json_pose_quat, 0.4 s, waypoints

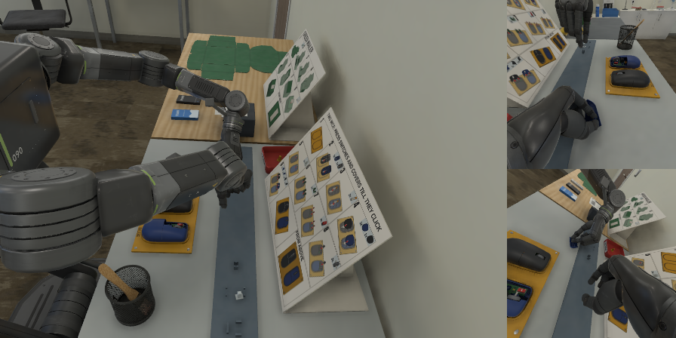R 512 -5 903, 0 1 -100, 21 98 1, 11, tips 15 28 124, 15 65 125, 6 44 75, -10 40 66, -21 39 60. L 460 193 817, -52 -21 -83, -41 91 3, 0, tips 15 -39 124, 17 -54 125, 7 -44 69, -10 -41 61, -21 -40 55. Base. Camera 525 -576 1493, 6 76 -65, 100 -2 7
{"right": {"position": [0.512, -0.005, 0.903], "rotation": [0.000, -0.103, -0.995, -0.004], "gripper": 0.011, "thumb": [0.015, 0.028, 0.124], "index": [0.015, 0.065, 0.125], "middle": [0.006, 0.044, 0.075], "ring": [-0.010, 0.040, 0.066], "little": [-0.021, 0.039, 0.060]}, "left": {"position": [0.460, 0.193, 0.817], "rotation": [0.290, 0.205, -0.934, 0.049], "gripper": 0.000, "thumb": [0.015, -0.039, 0.124], "index": [0.017, -0.054, 0.125], "middle": [0.007, -0.044, 0.069], "ring": [-0.010, -0.041, 0.061], "little": [-0.021, -0.040, 0.055]}, "base": [0.000, 0.000, 0.000]}

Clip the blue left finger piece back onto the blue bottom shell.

{"right": {"thumb": [0.014, 0.028, 0.124], "index": [0.015, 0.065, 0.126], "little": [-0.021, 0.039, 0.059]}, "left": {"position": [0.460, 0.194, 0.814], "rotation": [0.289, 0.205, -0.934, 0.049], "thumb": [0.015, -0.042, 0.123], "index": [0.017, -0.051, 0.124], "middle": [0.007, -0.043, 0.069], "little": [-0.021, -0.040, 0.056]}}
